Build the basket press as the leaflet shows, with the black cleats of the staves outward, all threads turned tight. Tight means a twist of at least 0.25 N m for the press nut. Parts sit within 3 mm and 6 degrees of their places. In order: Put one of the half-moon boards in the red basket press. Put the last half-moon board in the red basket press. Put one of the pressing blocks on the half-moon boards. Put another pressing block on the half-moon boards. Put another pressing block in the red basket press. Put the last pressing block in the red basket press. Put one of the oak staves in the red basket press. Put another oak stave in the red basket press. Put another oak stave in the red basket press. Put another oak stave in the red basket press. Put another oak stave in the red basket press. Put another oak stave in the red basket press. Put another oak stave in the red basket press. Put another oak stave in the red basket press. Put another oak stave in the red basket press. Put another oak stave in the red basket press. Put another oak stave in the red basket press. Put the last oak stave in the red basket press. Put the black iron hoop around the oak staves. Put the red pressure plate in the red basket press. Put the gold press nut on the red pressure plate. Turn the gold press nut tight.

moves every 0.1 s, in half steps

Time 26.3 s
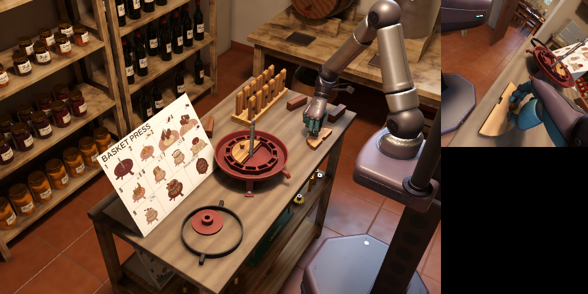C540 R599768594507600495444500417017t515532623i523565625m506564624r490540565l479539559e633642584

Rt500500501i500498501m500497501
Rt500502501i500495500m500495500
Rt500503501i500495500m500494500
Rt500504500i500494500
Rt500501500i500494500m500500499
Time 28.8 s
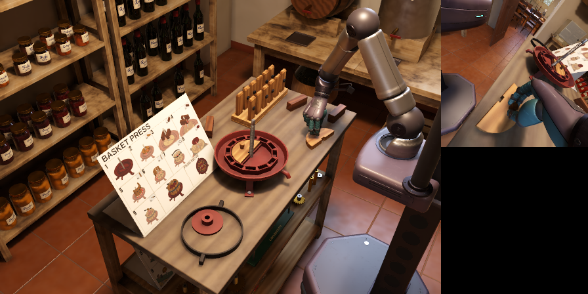C540 R599768594507600495444500417006t516536624i524557625m505557625r490542556l478542551e614644573

Re428528458
Re427534456
R502488499500502500500e448522460
R502468499500504500500e487496465
R501440497500516500500e526464462
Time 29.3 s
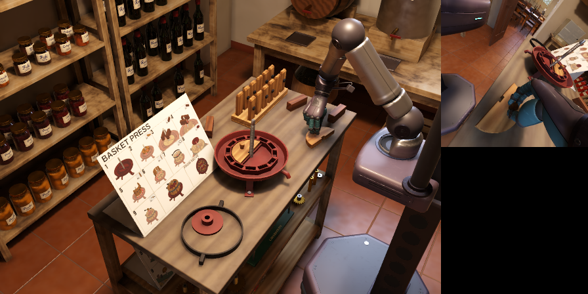C540 R598765594507600495443500418006t516536624i524557625m505557625r490542556l478542551e602649565

R495414492500540500500e558440449
R486402485500562500500e578428429
R475406476500578500500e593426415
R464418466500582500500e605432409
R456434457498584501500e620438409
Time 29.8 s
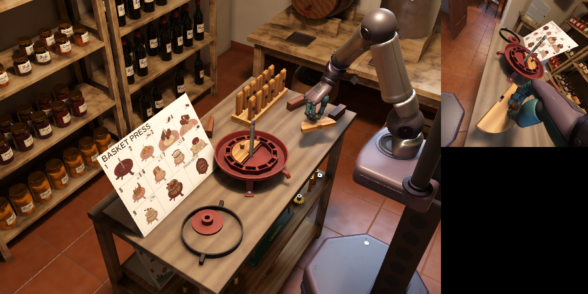C540 R594748591505600493415500448006t516536624i524557625m505557625r490542556l478542551e617635550

R449450454498584501500t499516494r500501500
R447462451498584501500
R446474449500584500500
R449482450500582500500
R454488454501576502500
